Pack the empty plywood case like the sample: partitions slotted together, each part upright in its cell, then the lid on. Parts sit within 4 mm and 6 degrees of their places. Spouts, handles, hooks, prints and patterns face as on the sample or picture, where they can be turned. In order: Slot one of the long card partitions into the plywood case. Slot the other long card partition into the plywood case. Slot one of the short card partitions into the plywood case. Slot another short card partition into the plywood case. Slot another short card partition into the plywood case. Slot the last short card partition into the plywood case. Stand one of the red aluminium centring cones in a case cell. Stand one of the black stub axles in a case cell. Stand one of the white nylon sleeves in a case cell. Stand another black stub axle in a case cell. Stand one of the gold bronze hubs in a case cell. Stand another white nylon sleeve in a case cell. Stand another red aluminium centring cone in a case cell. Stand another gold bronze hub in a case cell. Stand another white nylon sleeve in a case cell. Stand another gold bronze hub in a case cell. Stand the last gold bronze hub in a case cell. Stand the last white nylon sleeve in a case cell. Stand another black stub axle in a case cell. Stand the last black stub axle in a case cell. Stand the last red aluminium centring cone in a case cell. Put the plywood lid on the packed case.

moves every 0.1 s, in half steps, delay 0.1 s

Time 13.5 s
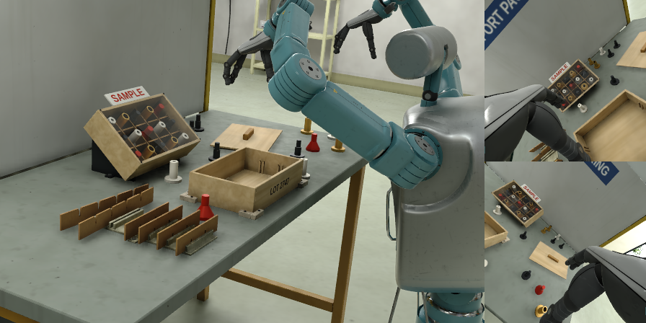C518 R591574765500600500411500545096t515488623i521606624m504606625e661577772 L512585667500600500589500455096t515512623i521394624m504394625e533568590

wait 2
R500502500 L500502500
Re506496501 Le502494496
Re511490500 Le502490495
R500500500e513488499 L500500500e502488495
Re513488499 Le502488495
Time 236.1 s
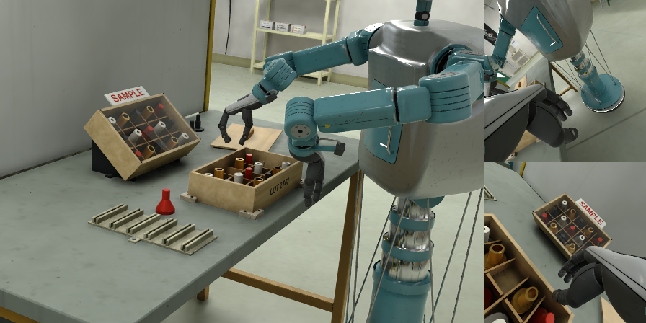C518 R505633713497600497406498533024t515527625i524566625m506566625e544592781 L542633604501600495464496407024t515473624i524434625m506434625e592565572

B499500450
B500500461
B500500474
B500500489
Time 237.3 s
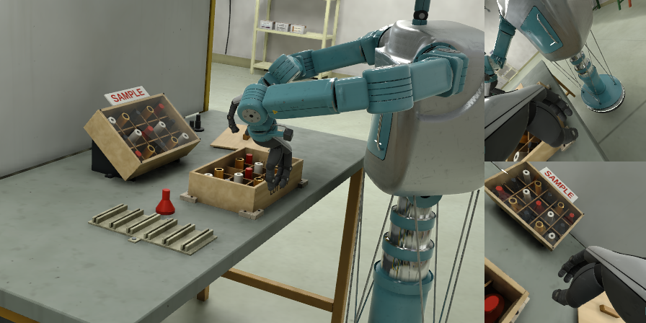C518 R509633735497600498412498547024t515527625i524566625m506566625e556591793 L529633620500600495450496413024t515473624i524434625m506434625e576565578

R468504552501494498500t500502500i500498500m500498500
R458506569501492498500t500503499i500499500
R451508581500492500500t500506498i500498499m500497499
R446508587500490500500t500499500i500499500m500499500
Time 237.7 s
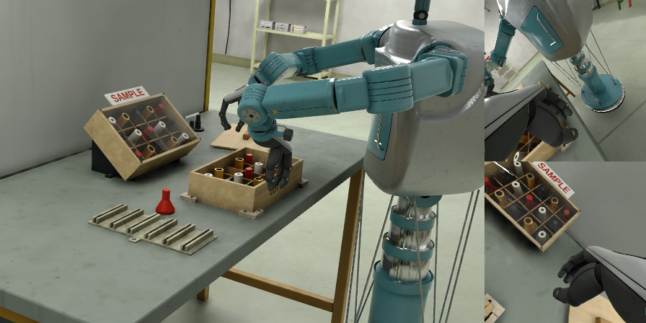C518 R500634749498600498409499542017t515532624i524564625m506564625e561589803 L529633620500600495450496413024t515473624i524434625m506434625e576565578

R444508591501490498500e526476545
R446506592501490498500
R445506589502490501500
R445508589502490501500
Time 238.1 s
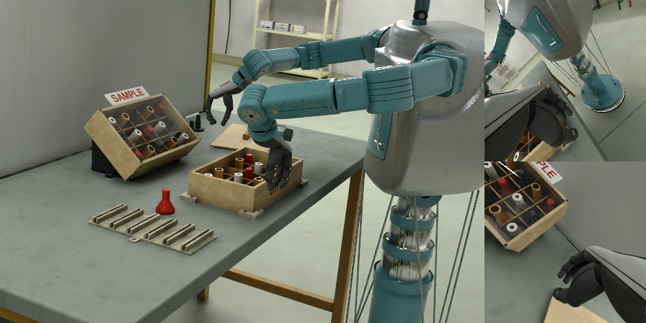C518 R488636768499600499406500535019t515530624i524564625m506564625e566585811 L529633620500600495450496413024t515473624i524434625m506434625e576565578

R445508589502490501500
R445508589500490500500
R447508590500490500500
R449506585502490501500
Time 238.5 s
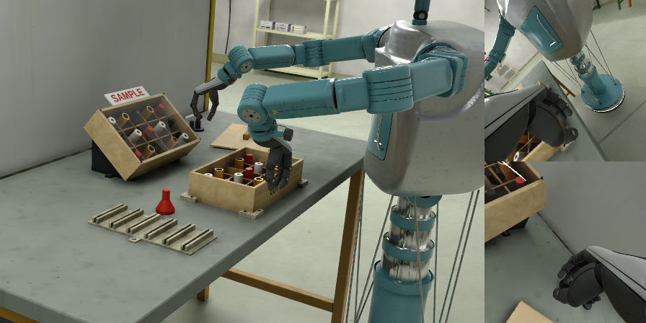C518 R477638788500600499404500527019t515530624i524564625m506564625e567584812 L529633620500600495450496413024t515473624i524434625m506434625e576565578

R456506570502492501500e485490489
R467506555502494501500
R478508534502496501500
R490510517
